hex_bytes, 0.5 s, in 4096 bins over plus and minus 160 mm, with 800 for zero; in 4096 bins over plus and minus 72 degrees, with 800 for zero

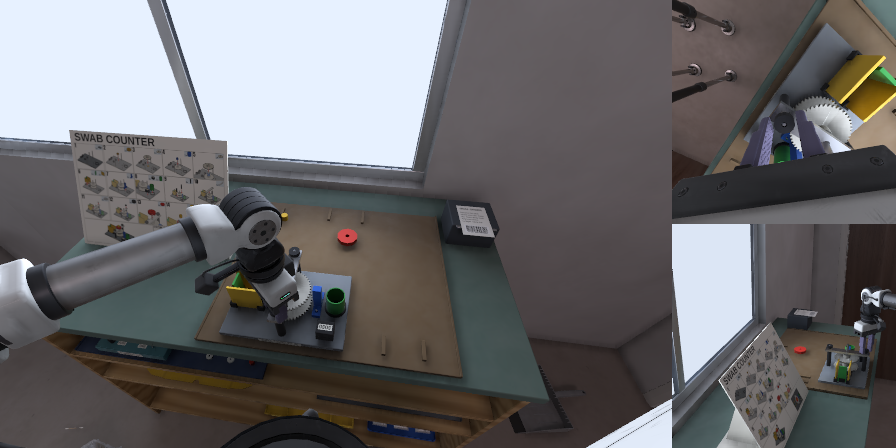R -112 479 281, 0 100 0, -65 0 76, 30. Base. Head -20 43. Camera 597, 0 69 73, 100 0 0

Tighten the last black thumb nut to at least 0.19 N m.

7FC7FB8048017FF1C6B98800800800800800
